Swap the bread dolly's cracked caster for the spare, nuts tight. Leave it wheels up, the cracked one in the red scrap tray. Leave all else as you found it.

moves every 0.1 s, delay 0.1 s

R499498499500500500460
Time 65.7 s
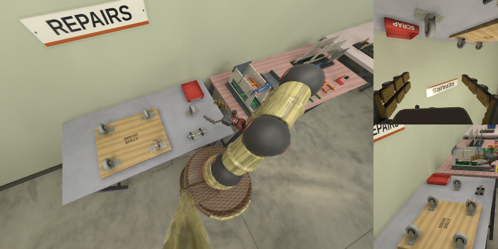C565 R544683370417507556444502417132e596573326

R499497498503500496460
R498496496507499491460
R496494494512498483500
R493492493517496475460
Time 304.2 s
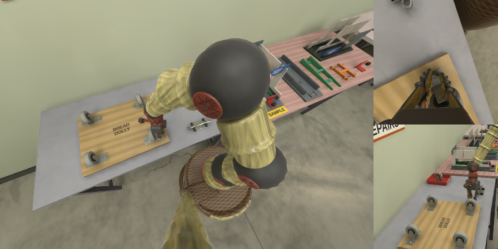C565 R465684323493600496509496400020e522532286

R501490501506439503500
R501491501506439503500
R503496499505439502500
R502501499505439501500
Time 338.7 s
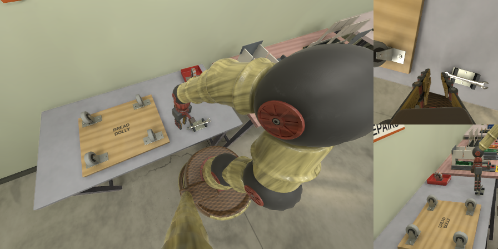C565 R500670335496600498571505570029e542527274

R537500511502455498500
R537502511502456498500
R537503511502457498500
R533506509502461498500
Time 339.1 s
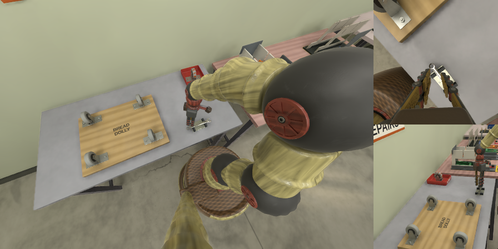C565 R514671340497600498515502599029e544527273

R527508507502467498500
R519510505501477498500
R512509503501487499500
R505505501501494499500
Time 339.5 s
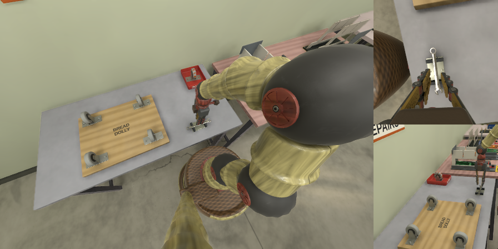C565 R525674344499600499468500595029e544527276

hold
R501499499
hold
hold
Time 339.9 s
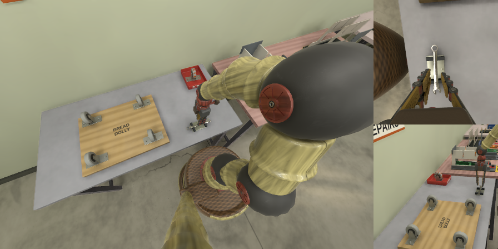C565 R526676344500600500463500593029e544528277

hold
R501499500
hold
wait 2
R501506499
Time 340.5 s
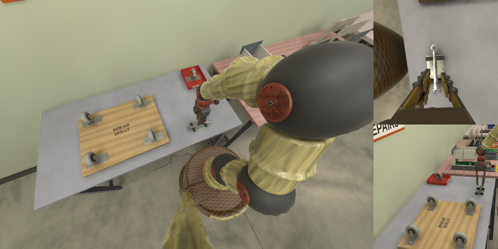C565 R526676344500600500463500593029e544528277

R502514498
R502522498
R501524499
R501521499
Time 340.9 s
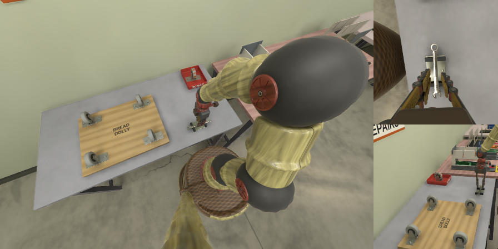C565 R527683344500600500463500593029e543529282

R501514499
R502506499
R501501499
hold
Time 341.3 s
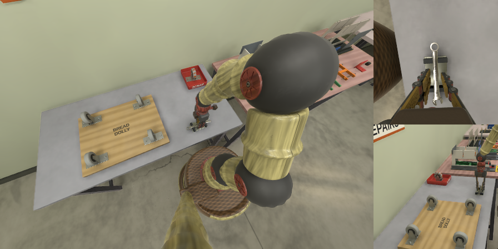C565 R527689344500600500463500593029e541532288

hold
R501499500500500501471
hold
hold
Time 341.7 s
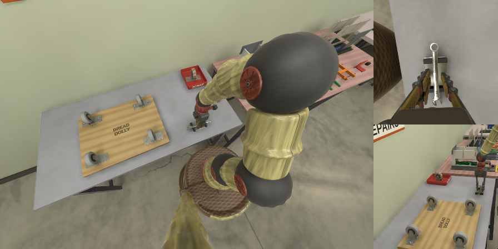C565 R527689344499600500463500593029e541532288

hold
hold
hold
hold
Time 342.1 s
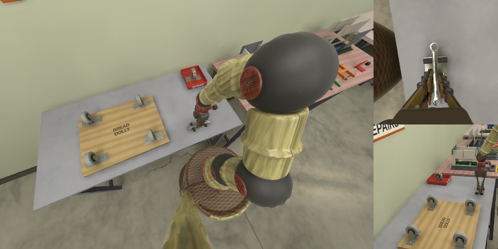C565 R527689344499600500463500593014e541532288

hold
hold
hold
hold
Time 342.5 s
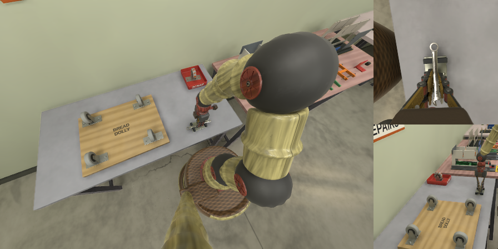C565 R527689344499600500463500593013e541532288

R501498499
hold
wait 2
R500490501
R497482504500501500500
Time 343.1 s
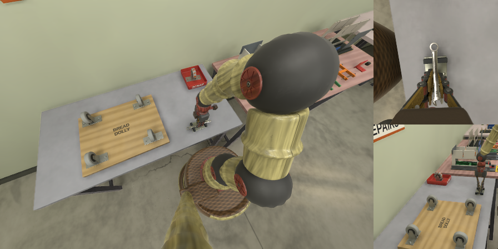C565 R527688344499600500463500593013e541532288

R487478513500504500500
R475480521500507500500
R462484525500510500500
R454488524500512501500
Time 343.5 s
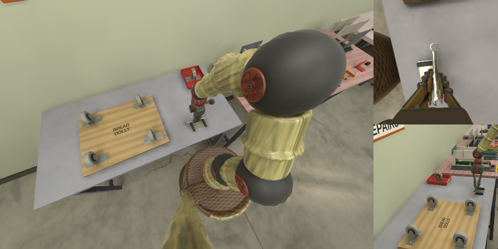C565 R519680351500600500470500595013e540530287

R450491519500513501500
R448492514500514502500
R447494509500515502500
R446495506501516502500
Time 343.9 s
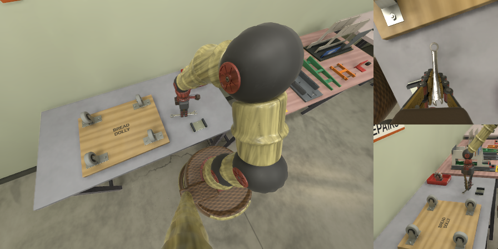C565 R498677358500600500489500599013e533531293

R446496503501516502500
R446496501500516502500
R446497498500516502500
R446497495500516502500
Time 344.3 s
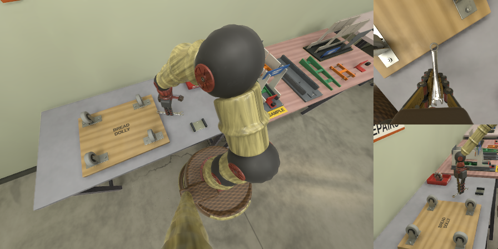C565 R476676359500600501512499599013e524534297

R446497492500516502500
R447497489500516503500
R448498486500516503500
R448498483500516502500
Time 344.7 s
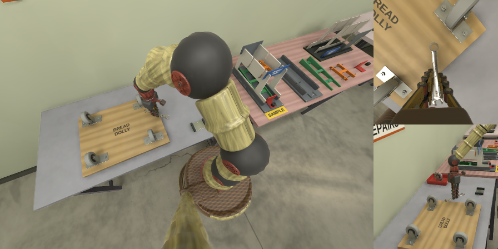C565 R453676356499600501534499594013e513537299

R449499479500516502500
R451499475500516502500
R455500471500516502500
R459501467499515502500
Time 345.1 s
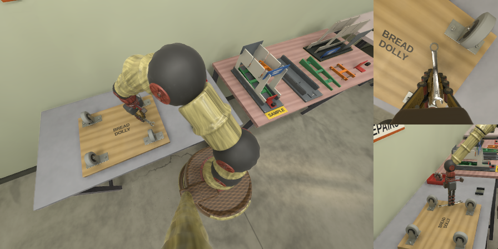C565 R432676347498600503555499583013e503541298

R468505463499513502500
R478507462499511502500
R493508471500507501500
R504508482500503501500
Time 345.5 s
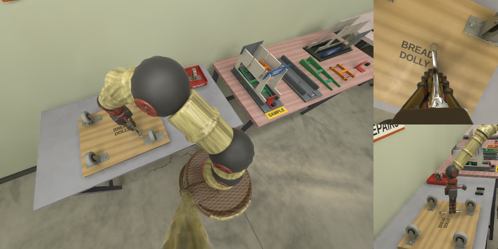C565 R420679333498600503569500572013e496543293

R507505492
hold
hold
hold
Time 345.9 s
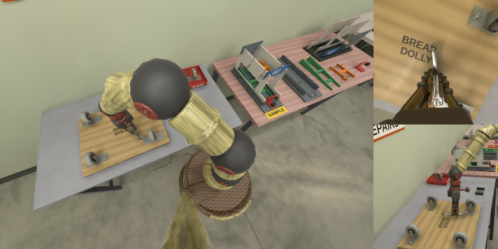C565 R421681330497600503570500571013e495544292

hold
hold
R502497499
R502497499
hold
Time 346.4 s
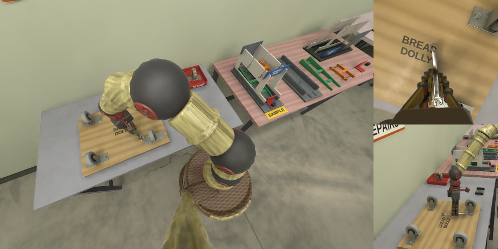C565 R421681330497600503570500571013e495543292

hold
R503502501501502499500
R504506502502504498500
R506508501502504498500
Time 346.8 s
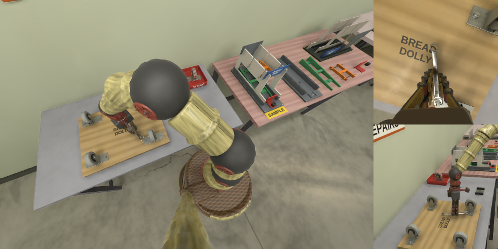C565 R421682330498600504571499570013e495544292

R507507499502502499500
R508504498
R507500498
R505497498
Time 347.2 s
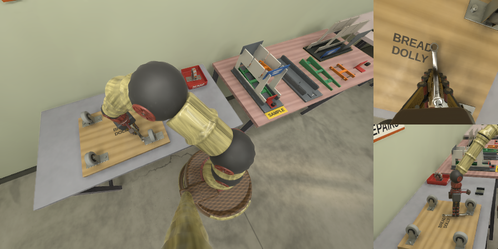C565 R424685330500600506573496568013e494545292

R503497497
R501498495500499500500
R499498494500498500500
R498498492500495500500
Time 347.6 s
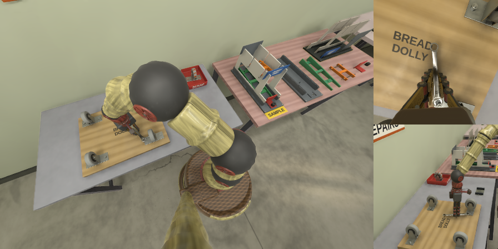C565 R424685329500600506572496569013e495544291

R497498491500494500500
R499498491499495500500
R502498493499497500500
R504498495499499501500
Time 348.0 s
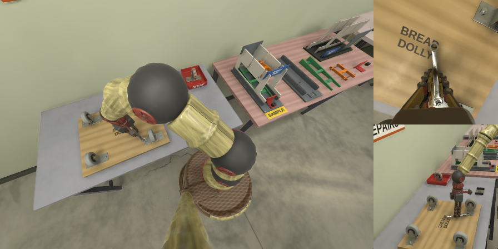C565 R423685327500600506564496576013e494544290

R505498496
R506498496499500500500
R506498497499499500500
R506498500500504500500
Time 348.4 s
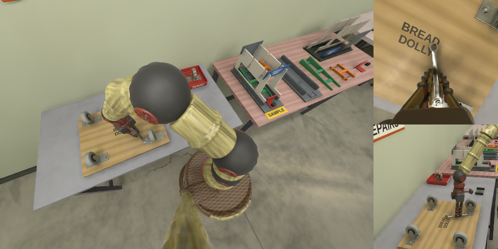C565 R425685326499600506563496578013e496543289

R506498504500509500500
R507499506500513500500
R508499506500514500500
R508498506500514500500
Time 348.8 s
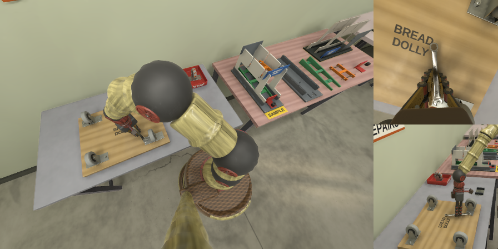C565 R427685328500600505572497570013e496543290

R507498504501512500500
R505498502501508500500
hold
hold
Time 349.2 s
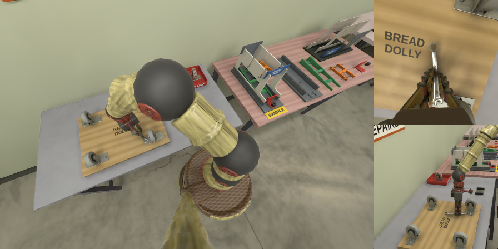C565 R429685329500600505579497561013e497543291

hold
R504498501500505500500
R506498502500508500500
R505498502501507500500
hold
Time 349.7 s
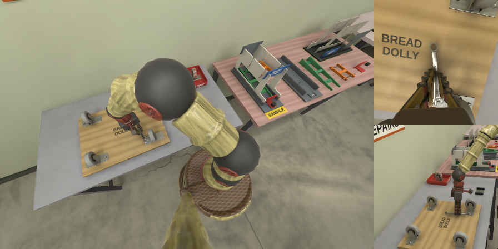C565 R430685330500600505582497557013e498543291

hold
R505498501500506500500
R506498503500509500500
R506498502
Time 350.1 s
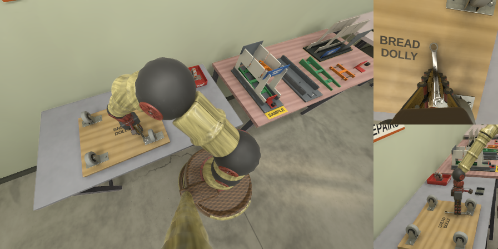C565 R430685330500600505584497554013e498543291

hold
hold
R505498501500506500500
R506498502500509499500
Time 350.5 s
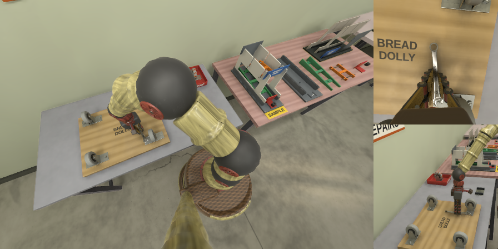C565 R431685331500600505586497551013e499542292

hold
R504498500
hold
hold
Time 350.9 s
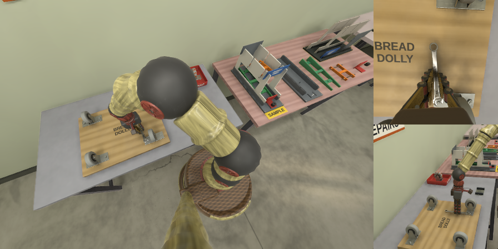C565 R432685331501600505588497547013e499542292

R505498501500506500500
R506498501500507500500
R506498502500507499500
hold
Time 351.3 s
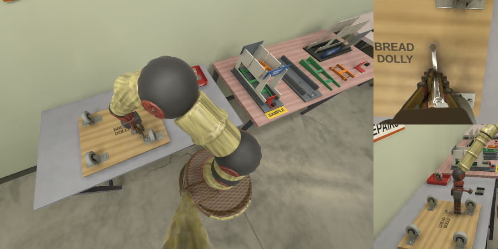C565 R432685332500600505589497545014e500542292

hold
R503499500500502499500
R501499499500498499500
R499498497501495499500
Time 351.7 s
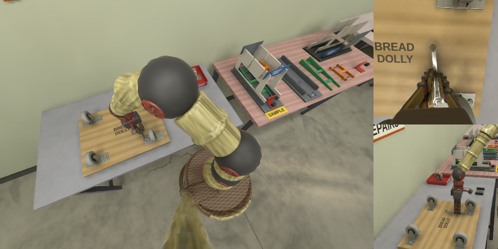C565 R432685332500600505589497546013e500542292

R497498497501494499500
R493498502
R490499507500498500500
R489499510
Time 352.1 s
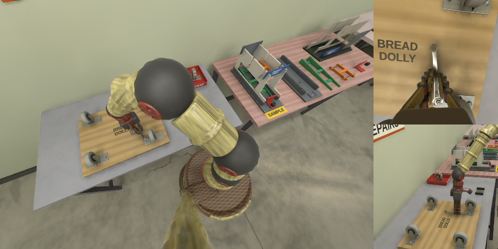C565 R429685332501600506586496552013e497543292

R490498509
R495497505
hold
hold
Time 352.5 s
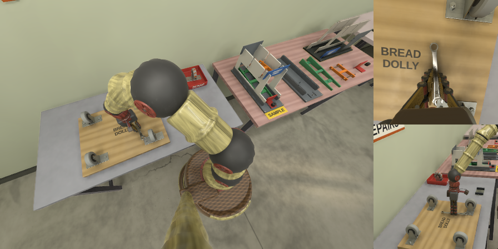C565 R426685335501600506586496552013e495545294

hold
R494492503
R487486506
R481478510
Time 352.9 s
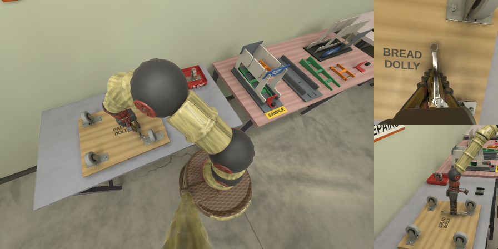C565 R424683336501600506586496552013e494545294

R480473512
R488471514500501501500
R503475515500503501500
R522480518500506501500
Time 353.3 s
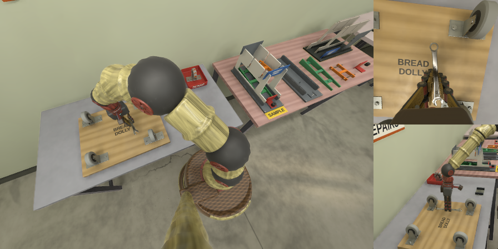C565 R418674341501600505586496551013e494545295

R537485521500508500500
R545490521500509500500
R547494521500509499500
R547497519500508499500
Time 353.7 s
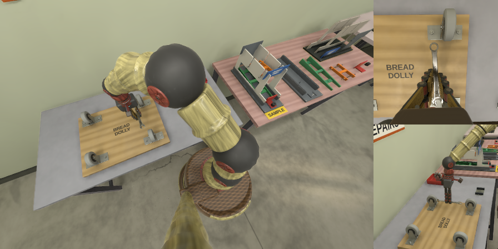C565 R432669350500600505591498541013e502540296

R545500516501508499500
R537506507501506500500
R529513498500505500500
R518521487
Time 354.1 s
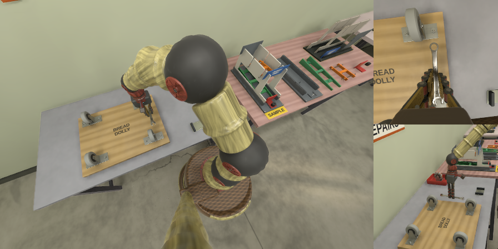C565 R448671355501600505595498532013e511537296

R510525481
R506522481
R504515486
R503506493500500500500
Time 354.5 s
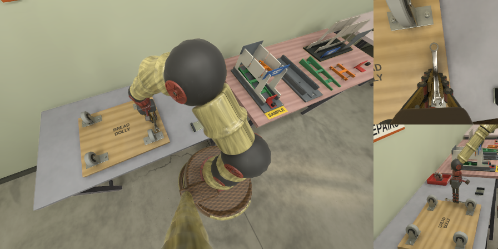C565 R452680348501600505595497530013e511538296

R503501497
hold
hold
R503502500500501500500
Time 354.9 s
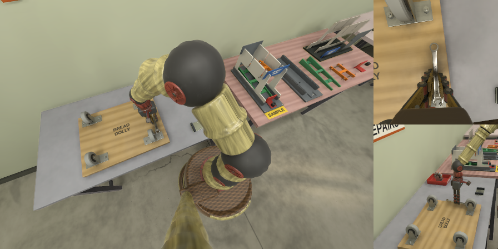C565 R453682347502600505595497530013e510539296

R505506501500502500500
R507508499501502500500
R507505497501502500500
R506502495
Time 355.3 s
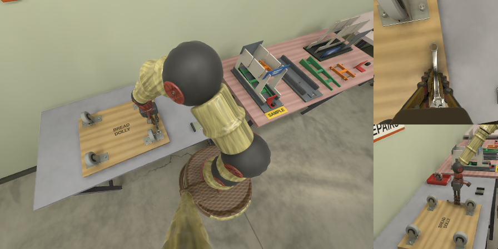C565 R454685347502600506596496528013e510539297

R505499495
R504498496
R502498497
R499498496500499499500
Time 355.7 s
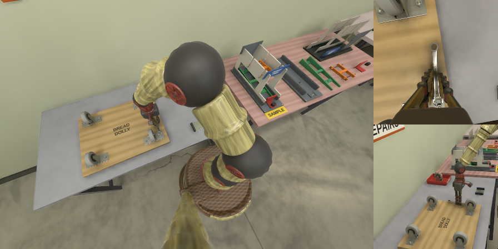C565 R456685346502600506596497527013e510539296

R496498495500497499500
R494498494500494500500
R494498494499494501500
R496498494499495501500
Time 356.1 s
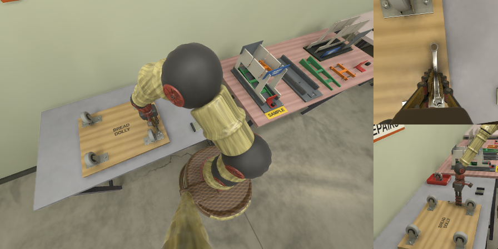C565 R454685344503600506594495534013e509539295

R499498494499497501500
R502498494
R504498494500501501500
R504498495500500500500
